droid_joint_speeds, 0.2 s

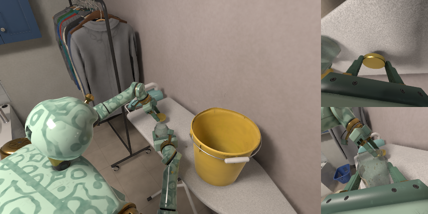R joints 32 -1 -22 102 -157 50 -39, 622 23 877, 71 69 -17, 70 -72 0, 71. L joints 87 12 -48 43 -140 93 114, 740 121 870, 26 -42 -87, 85 52 0, 63. Torso joints 210. Camera 1 -381 1576, 68 44 -59, 52 -85 -3

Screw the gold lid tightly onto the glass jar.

[0.00, 0.00, 0.00, 0.00, 0.00, 0.00, 0.00, 0.45, 0.00, 0.00, 0.00, 0.00, 0.00, 0.00, 0.00, 0.52, 0.000]
